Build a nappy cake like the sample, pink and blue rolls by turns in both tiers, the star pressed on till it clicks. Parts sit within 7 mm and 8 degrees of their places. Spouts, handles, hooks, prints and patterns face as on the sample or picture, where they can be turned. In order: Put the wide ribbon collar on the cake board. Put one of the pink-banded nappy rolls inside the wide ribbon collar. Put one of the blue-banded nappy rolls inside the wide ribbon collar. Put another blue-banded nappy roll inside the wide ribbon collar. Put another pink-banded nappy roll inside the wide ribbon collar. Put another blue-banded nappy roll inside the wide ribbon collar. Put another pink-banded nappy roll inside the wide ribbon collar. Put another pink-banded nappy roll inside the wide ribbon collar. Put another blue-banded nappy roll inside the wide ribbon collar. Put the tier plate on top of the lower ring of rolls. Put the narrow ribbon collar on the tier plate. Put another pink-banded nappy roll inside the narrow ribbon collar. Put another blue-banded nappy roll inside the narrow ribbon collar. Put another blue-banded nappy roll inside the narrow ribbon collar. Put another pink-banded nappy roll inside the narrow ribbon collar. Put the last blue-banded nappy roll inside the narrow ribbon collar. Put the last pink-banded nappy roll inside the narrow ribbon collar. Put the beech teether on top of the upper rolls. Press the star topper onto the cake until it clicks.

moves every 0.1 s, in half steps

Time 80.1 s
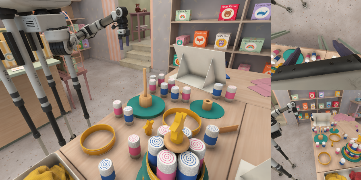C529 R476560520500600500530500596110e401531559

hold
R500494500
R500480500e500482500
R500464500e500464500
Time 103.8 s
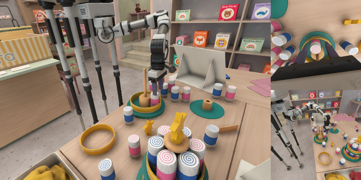C529 R525596411502600499443500418060e539514497

R567482414486512483506
R568486410483514480500
R568492407482514479500
R568504407482514479500
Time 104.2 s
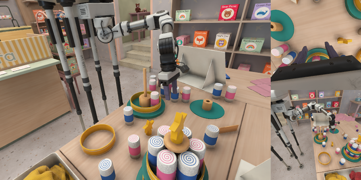C529 R540593393514598487436500424061e538515487

R570512408482514479500
R570516408480514480500
R570514408480514480500
R570514411479514482500
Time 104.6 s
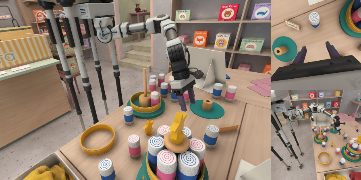C529 R554596374526593473428500431066e537520477

R570512411480514483500
R564512420484510487500
R554512429492506491500
R540512449496502496500
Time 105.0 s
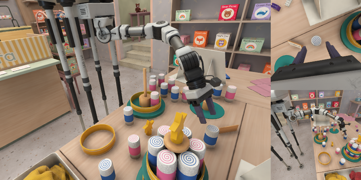C529 R568598357531587462423500436066e534528466

R524510468
R513506484
hold
hold
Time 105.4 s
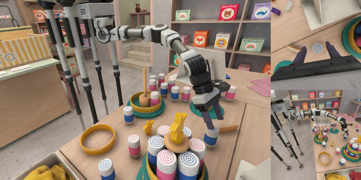C529 R571600352532587461423500436066e532530461

hold
R500512500
R500526500
R499538499
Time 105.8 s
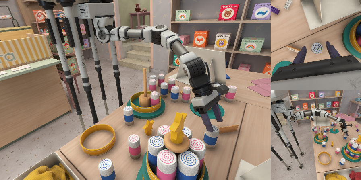C529 R571603353532587461423500436066e532532461

R500540497
R500540500
R501532501
R500524500
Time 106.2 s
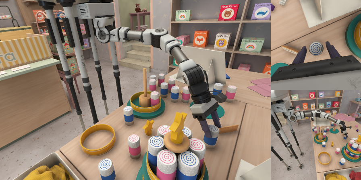C529 R571610352532587461423500436066e531536459

R500516500500500500465
R500508500
R500504500
hold
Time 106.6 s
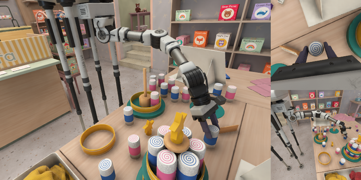C529 R571612352532587461423500436047e531537459

hold
hold
hold
hold
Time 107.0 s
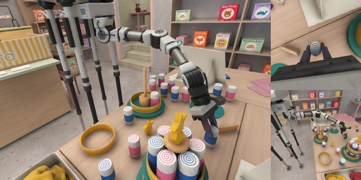C529 R571612352532587461423500436034e531537459

hold
R497484503
R494466511500500500496
R483454534500504500500
R470452558500508500500
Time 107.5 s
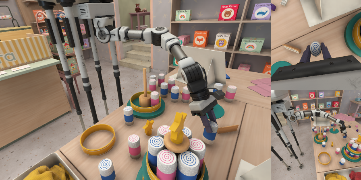C529 R569607355532587461422500437034e533533463

R459448575500518500500
R452444585500528500500
R447444589500534500500
R447446589501536501500
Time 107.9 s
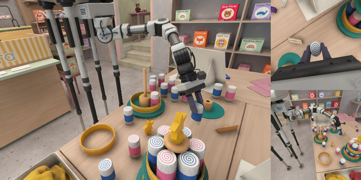C529 R559595372525586456413500451033e539524485

R446446588501536501500
R445444586500536500500
R443444588500536500500
R443446588501536501500
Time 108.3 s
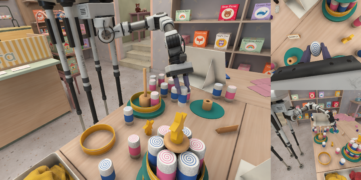C529 R548584390513586451403500474033e539516507

R439454589501536501500
R436462589500534500500
R435480593500526500500
R438498596501518501500
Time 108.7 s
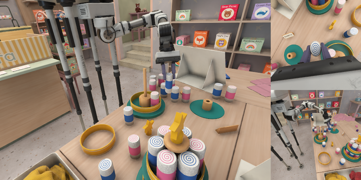C529 R536576406503586449400501495033e534513528

R443512590
R450520580
R463520559
R477516537
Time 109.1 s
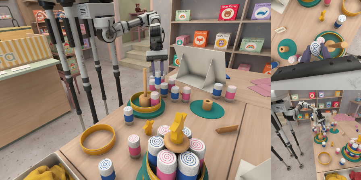C529 R524579425500586449400500500033e527514544

R489510517
hold
hold
hold
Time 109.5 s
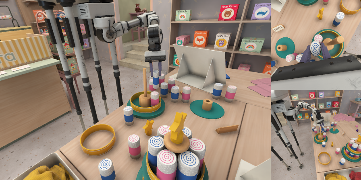C529 R523580427499586450400500500033e525514545

R500518500
R501538499
R501558499
R501568499
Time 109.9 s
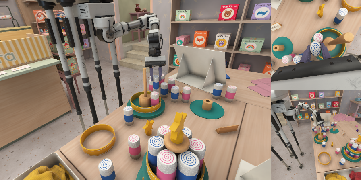C529 R523589427499586449400500500033e527518545

R500572500
R500570500
R500560500
R500548500
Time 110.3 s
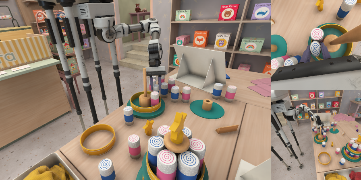C529 R523603427499586449400500501033e528526543

R500532500
R500522500499500499528
R501512501
hold
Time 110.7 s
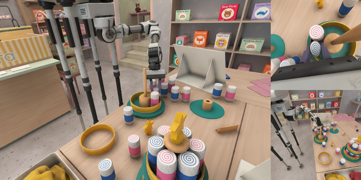C529 R523606427500586449400500501033e529530543

hold
hold
hold
hold
hold
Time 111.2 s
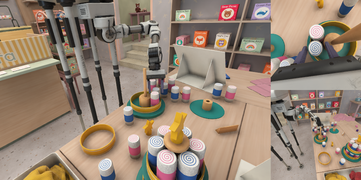C529 R523607427500586449400500501061e529530543

hold
hold
R500478500
R500456500
R500444500
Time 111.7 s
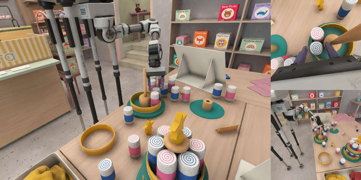C529 R523602427500586449400500500061e528527543

R504446501
R527460504
R554474509501500501500
R581484513504492501500
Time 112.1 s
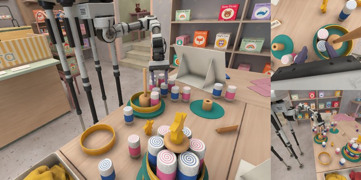C529 R530593428500586450400500500061e527521545

R599486514508484500506
R606486516508480500500
R607486517508478500500
R607488517510476501500
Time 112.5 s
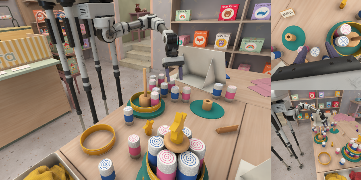C529 R553591432506589456401500485067e527518544

R607490517513476501500
R607496514511476503500
R607504514510476501500
R606514513510476501500
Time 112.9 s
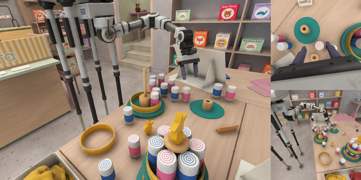C529 R575590436511593465405499468067e531517537

R606520513511476503500
R605524512510474504500
R603526513508474503500
R605526514508476503500
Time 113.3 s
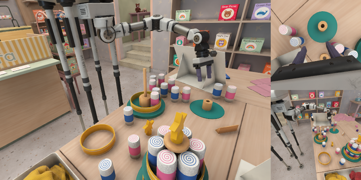C529 R597595439514596474412499452067e536521526

R602524514508478503500
R593524512506486503500
R582522509
R561520507
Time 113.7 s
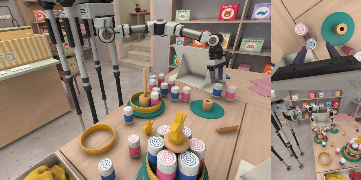C529 R614600441513597478417499445067e539527512

R538516504
R518508501
R506502500
hold
hold
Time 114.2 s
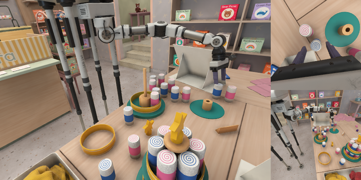C529 R619602442514597478417499445067e540530507

R504518501
R506534503
R503544500
R500542500
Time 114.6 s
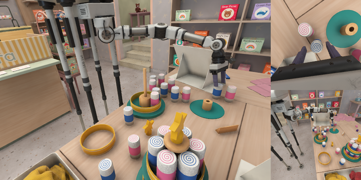C529 R620607442514597478417500445067e540533506

R500534500
R500522500501500499465
R500512500
R499506499500500500500
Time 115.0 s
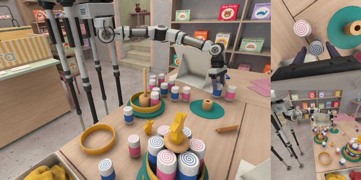C529 R620613442515597479417500445067e540536505

hold
R500500500
hold
hold
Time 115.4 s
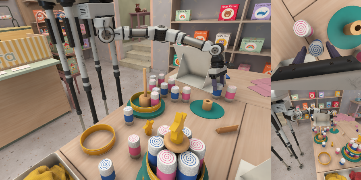C529 R620613442514597478417500445067e540536505

hold
hold
hold
hold
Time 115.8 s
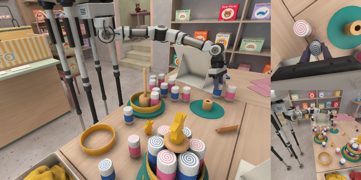C529 R620613442514597478417500445035e540536505

R500500500500500500493
hold
R500498500
R499484499500498500500
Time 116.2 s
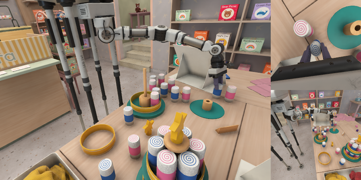C529 R620612442514597478417500445032e540536505

R493468496500494500500
R475454489500486500508
R453446481500476500500
R438442477500468500500
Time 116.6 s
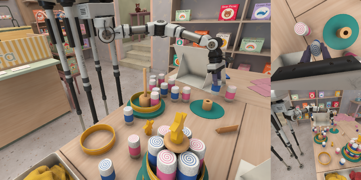C529 R613603439518597481425500434032e540528510

R428442473500464500500
R425444470499462501500
R424444472500462503500
R422446473500464503500
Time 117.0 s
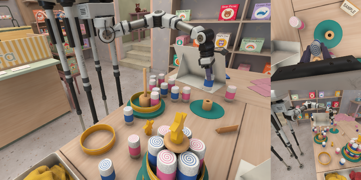C529 R598591433522597486445500417033e537514515

R421448474500464500500
R419450476500462500500
R417452479501462501500e487454493
R414458479500462503500e493476496
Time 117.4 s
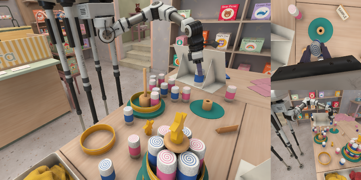C529 R580580428525597492469501405033e535502514

R411464479499462501500e500498497
R410470480500462500500e501498493
R407476483500462500500e504508487
R405482481500462500500e504502479
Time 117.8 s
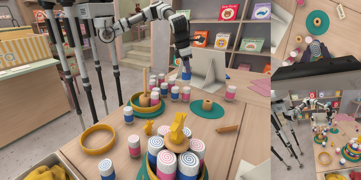C529 R561574424527596499496500400033e535501513

R404492480500462503500e503496469
R404498480501464501500e509510463
R401504480500464500500e510518459
R402508479500462500500
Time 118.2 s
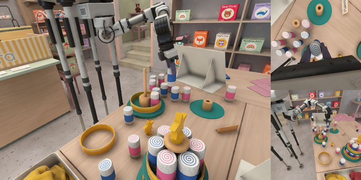C529 R541574420526596506522500402033e536503505

R404512480499462501500
R402516479499462501500
R405520479501462501500
R412522480501466501500
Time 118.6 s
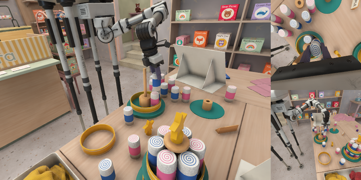C529 R521577415523596513548500412033e536503492

R425520484500470500500
R446516489499478501500
R466512491499486501500
R483508494500492500500
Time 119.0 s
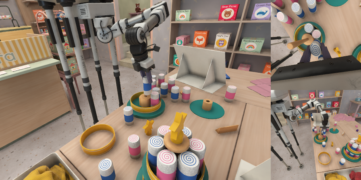C529 R511580413521596516560500420033e535504483

hold
R500500500
hold
R500504500
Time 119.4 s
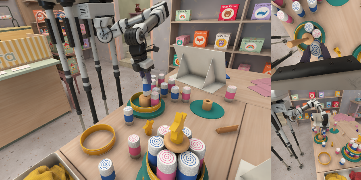C529 R510581413521596516560500420033e535504482

R501518499499500501500
R501536499
R503556500
R500570500
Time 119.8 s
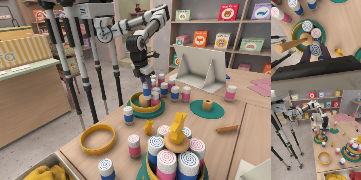C529 R511590412520597516560500420033e536507481

R500572500
R500568500
R500558500
R499548499
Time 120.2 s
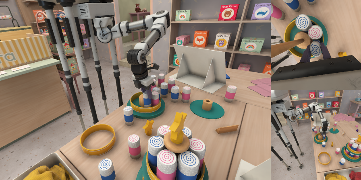C529 R511602413521597516560500420033e537515479

R499534499
R500522500500500500527
R500510500
R500504500
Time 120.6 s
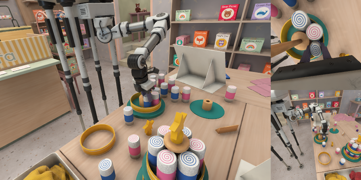C529 R510607412521597516560500420036e537518477

hold
hold
hold
hold
hold
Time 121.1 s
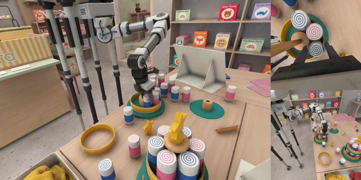C529 R510607412521597516560500420060e537518477

R500478500
R500458500e499484507
R499454493500502500500
R494462480500504503500
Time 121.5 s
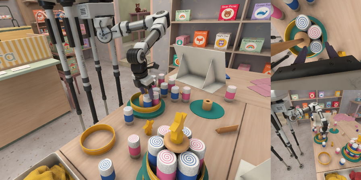C529 R510600411521597515559500420060e537515478

R487470450497512506500
R482476422496520507500
R476482402494524508500
R472484395494526511506
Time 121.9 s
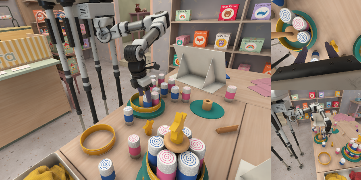C529 R506595395517598510548501412060e534515469

R471486394494528511500
R468490394494528511500
R466496392494526511500
R466506395494526511500
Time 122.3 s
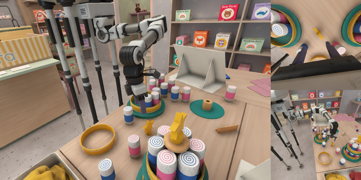C529 R500594372510599504529501404066e528519454

R469518395494528511500
R472526398496528513500
R476528405497524511500
R482528419497520508500
